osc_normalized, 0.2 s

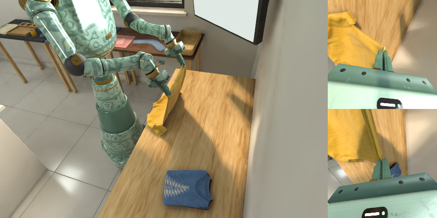R 530 -168 304, 50 3 -87, 87 -2 50, 4. L 528 109 302, 49 -5 -87, 87 2 49, 3. Base. Camera 842 -927 1015, -29 64 -71, 94 33 -9

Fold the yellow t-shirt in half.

[-0.087, 0.001, -0.003, 0.000, 0.000, 0.000, 0.96, -0.086, 0.010, 0.000, 0.000, 0.000, 0.000, 0.97, 0.083, -0.005, 0.000]
